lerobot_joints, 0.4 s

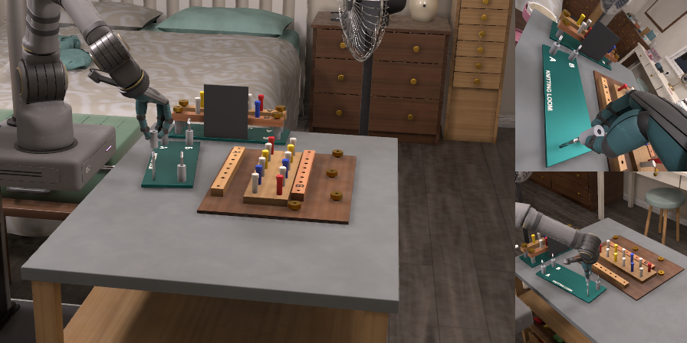R joints 56 12 10 106 37 71 -111, 375 -185 117, 0 0 -100, 64 77 0, 11, tips 13 27 104, 18 51 105, 3 50 105. Torso joints 409. Base. Camera 834 -1861 662, -13 93 -34, 99 15 2
{"j1.pos": 55.5, "j2.pos": 11.6, "j3.pos": 9.5, "j4.pos": 106.2, "j5.pos": 37.0, "j6.pos": 71.2, "j7.pos": -111.4, "grip.pos": 13, "thumb_x.pos": 12.7, "thumb_y.pos": 27.0, "thumb_z.pos": 104.3, "index_x.pos": 17.8, "index_y.pos": 51.4, "index_z.pos": 105.4, "middle_x.pos": 3.3, "middle_y.pos": 49.7, "middle_z.pos": 105.4, "t1.pos": 408.5, "forward.pos": 0.0, "left.pos": 0.0, "turn_left.pos": 0.0}

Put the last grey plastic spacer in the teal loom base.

{"j1.pos": 55.6, "j2.pos": 11.8, "j3.pos": 9.5, "j4.pos": 106.5, "j5.pos": 36.7, "j6.pos": 71.7, "j7.pos": -112.3, "grip.pos": 0, "thumb_x.pos": 12.7, "thumb_y.pos": 32.0, "thumb_z.pos": 103.3, "index_x.pos": 17.7, "index_y.pos": 47.3, "index_z.pos": 104.3, "middle_x.pos": 3.8, "middle_y.pos": 47.3, "middle_z.pos": 104.1, "t1.pos": 408.5, "forward.pos": 0.0, "left.pos": -0.1, "turn_left.pos": 0.0}
